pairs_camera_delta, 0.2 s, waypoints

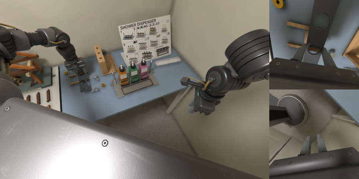R 247 78 471, 0 52 85, 33 -80 50, 20. L -389 -118 797, 0 52 85, 93 -31 19, 51. Base. Camera 677, 0 -52 -85

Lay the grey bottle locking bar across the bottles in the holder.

R: position x=+1 y=+0 z=+0 rotation rx=+0.0 ry=+0.0 rz=+0.0 | L: position x=+48 y=-26 z=-42 rotation rx=-0.2 ry=+0.1 rz=+0.0 grip=-10 | base forward=+0 left=+0 turn_left=+0.0
